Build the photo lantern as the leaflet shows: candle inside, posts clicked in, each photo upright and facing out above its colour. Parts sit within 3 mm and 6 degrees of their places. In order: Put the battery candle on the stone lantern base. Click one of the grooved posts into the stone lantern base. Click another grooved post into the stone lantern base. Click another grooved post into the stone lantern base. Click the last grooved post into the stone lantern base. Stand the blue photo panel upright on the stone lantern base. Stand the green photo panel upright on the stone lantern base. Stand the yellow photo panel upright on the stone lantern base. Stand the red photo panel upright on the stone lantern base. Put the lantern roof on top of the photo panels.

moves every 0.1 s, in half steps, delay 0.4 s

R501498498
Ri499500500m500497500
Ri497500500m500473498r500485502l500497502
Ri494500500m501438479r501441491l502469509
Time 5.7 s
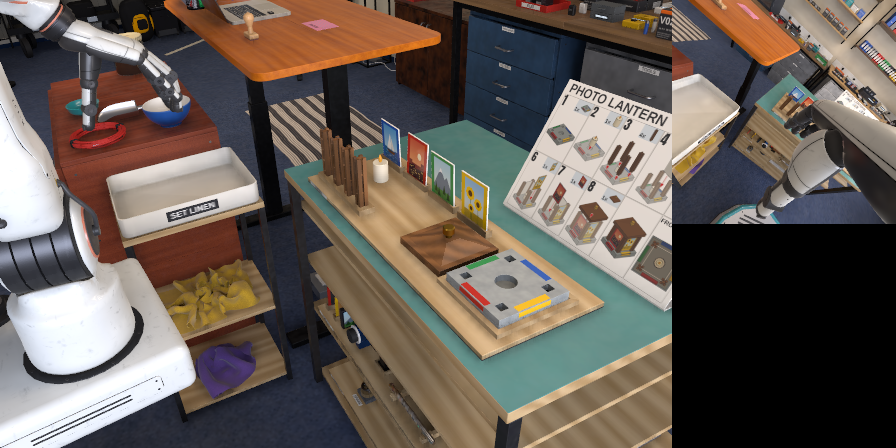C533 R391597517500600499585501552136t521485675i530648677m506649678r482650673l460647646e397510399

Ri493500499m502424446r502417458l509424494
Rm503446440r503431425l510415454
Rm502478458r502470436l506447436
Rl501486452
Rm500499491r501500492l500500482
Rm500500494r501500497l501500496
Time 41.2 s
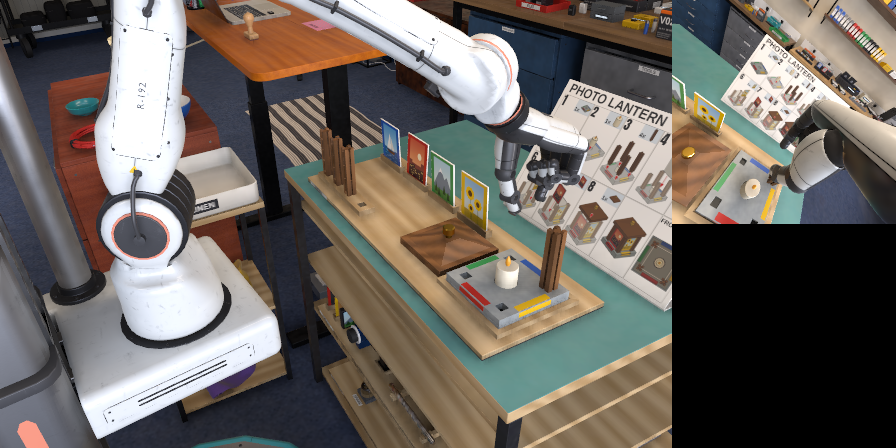C533 R565624460505600504588494548018t522538677i522595678m509560601r486558589l469556580e445512424

R433500577501502503500
R433500577500502504500
R432500579499504502500
R429500581499504502500
R424500588501502503500
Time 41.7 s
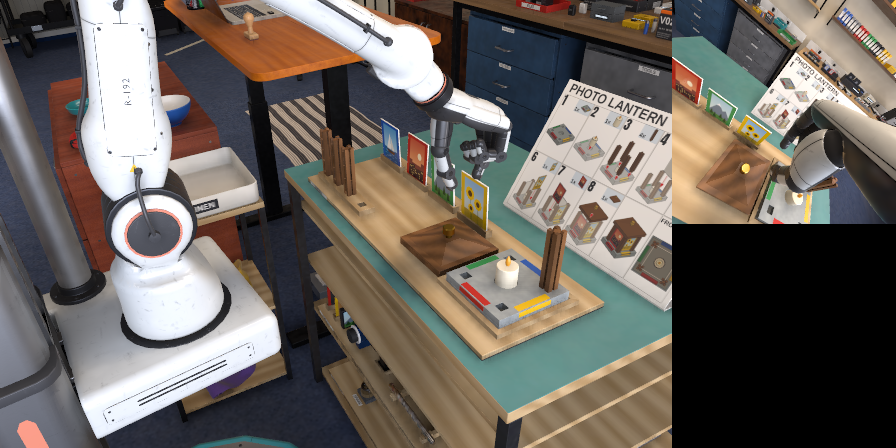C533 R545625484504600502589496545018t522538677i522595678m509561605r486558593l470556584e434510425

R420500595501502503500
R417502598501504503500
R414504599500504504500
R415502597
R415502597500502504500
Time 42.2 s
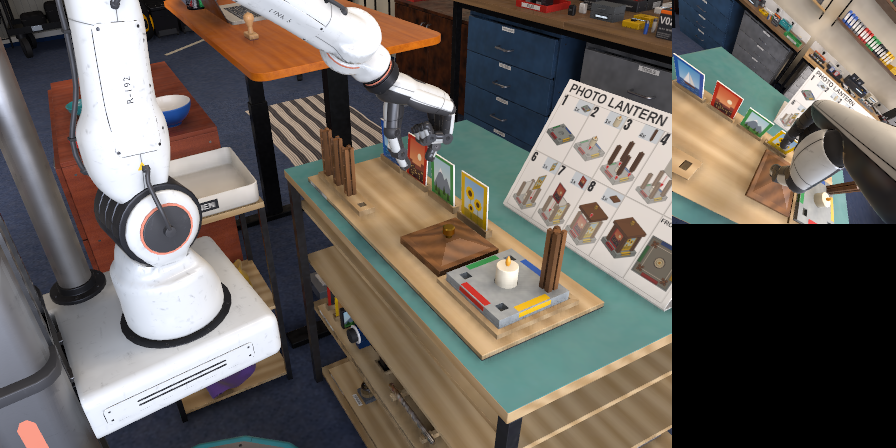C533 R526625507503600501590497543018t522538677i522595678m509561605r486558593l470556584e432510426

R424512586
R437530572501502503500
R461544546
R485550517
R498542499
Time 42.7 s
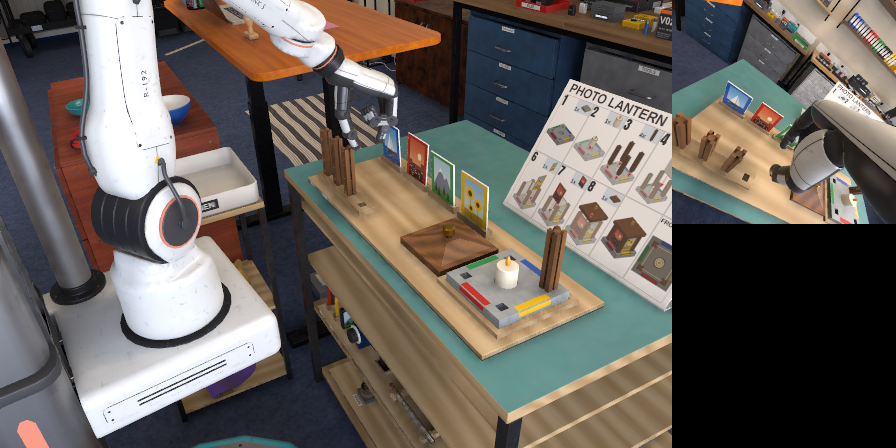C533 R503626535501600500592499540018t522538677i522595678m509561605r486558593l470556584e434512438

R500526496
R502510496
R502502496502500501500
hold
hold
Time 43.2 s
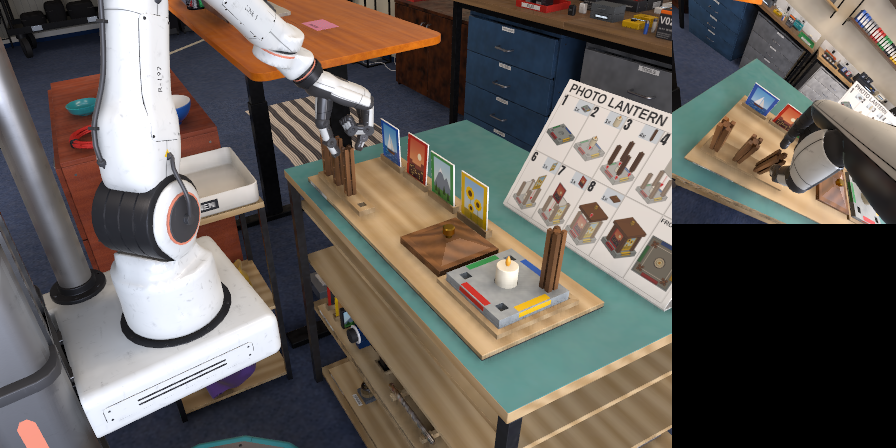C533 R496637543500600499592500539018t522538677i522595678m509561605r486558593l470556584e436514447

hold
hold
R502498496
R503498495
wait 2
Ri500501500
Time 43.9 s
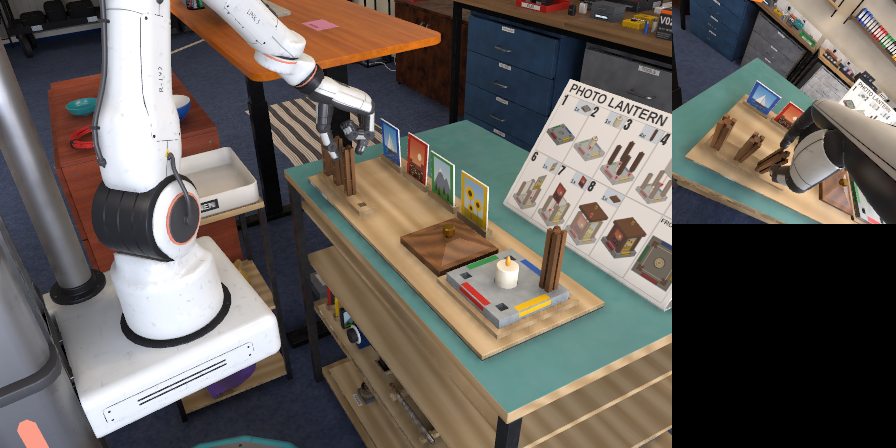C533 R496638543500600500592500539018t522538677i522595678m509561605r486558593l470556584e436514447

R499502497t500505500i500496500
R499506497
R499506497
Rt500504500i500496500
R499500497i500496500
Rt500504500i500496500
